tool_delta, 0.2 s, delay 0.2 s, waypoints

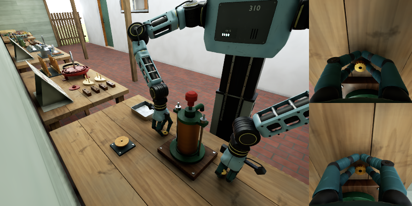R 18 547 645, 5 100 -5, 74 0 67, 0, tips 19 -9 128, 19 6 127, -19 19 131, -19 -20 131. L 248 548 383, -4 100 5, -75 0 -66, 0, tips 19 9 128, 19 -6 127, -19 -20 131, -19 19 131. Base. Camera 566, -2 51 86, 100 4 0

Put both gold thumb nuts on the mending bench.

R500500500500500500519t500487503i500514504m500501499r500500499 L500500500500501500542t500529506i500469507m500483503r500517503 B500500500
